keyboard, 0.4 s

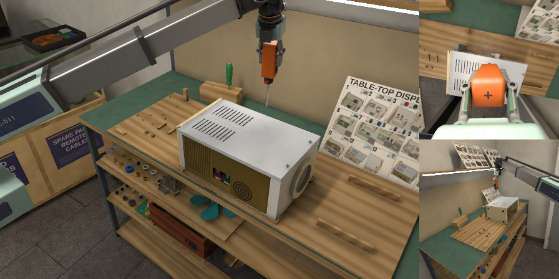R 173 423 962, 12 96 24, 89 0 -45, 41. Base. Camera 829, -1 60 80, 100 2 0

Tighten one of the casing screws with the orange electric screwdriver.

> d69 f4 s77 x10
